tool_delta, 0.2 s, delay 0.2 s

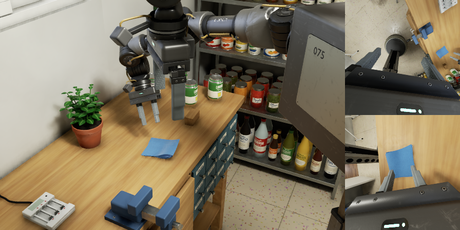R -86 742 1178, 22 85 -48, -90 37 24, 45. L -10 331 609, 0 100 0, -29 0 96, 110. Camera 1723, 0 52 85, 100 1 0

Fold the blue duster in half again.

R500476464488500494525 L499500500500500500500
